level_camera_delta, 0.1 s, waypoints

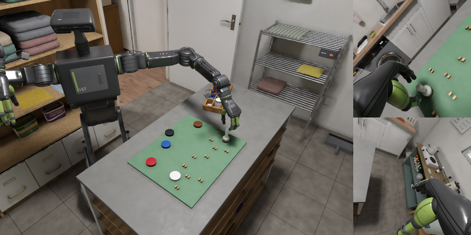R -594 528 701, 0 100 0, 34 0 -94, 96, tips 15 -12 123, 21 106 124, 4 106 125, -13 107 122, -28 104 102. L 261 792 940, -1 100 0, -56 -1 83, 39, tips 15 -20 124, 24 -73 125, 6 -73 125, -10 -41 66, -21 -39 59. Base. Camera 908, 0 62 78, 100 0 0

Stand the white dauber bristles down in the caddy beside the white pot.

R500500501500500500500 L501505495500500500501t500500500i500500500m500500500r500500500l500500500 B500500500
